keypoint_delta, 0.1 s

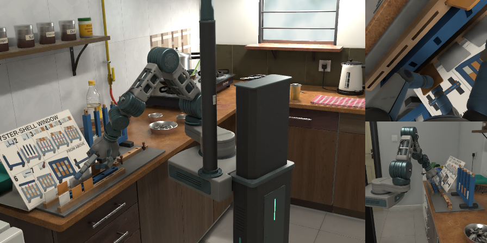R -372 667 1539, -44 87 24, -76 -50 42, 0, tips 0 5 147, 126 0 136, 0 19 158, -127 0 135. Base. Camera 1548, -1 30 95, 100 4 0

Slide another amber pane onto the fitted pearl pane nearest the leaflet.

R500471500500500501500500501t500501499i500500500m500493497 B500500500
